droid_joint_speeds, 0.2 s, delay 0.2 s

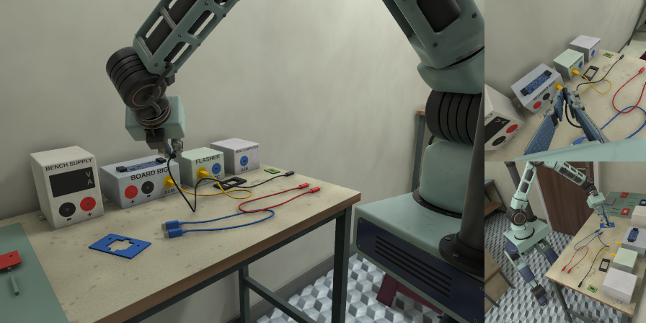R joints -85 36 -26 100 130 -54 118, 452 370 157, 75 -31 -59, -37 -93 2, 11. Torso joints 263. Camera -280 525 340, 88 -39 -28, -42 -91 -4

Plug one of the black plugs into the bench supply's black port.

[-0.10, 0.16, 0.06, -0.37, 0.01, 0.12, -0.32, 1.00, -0.002]
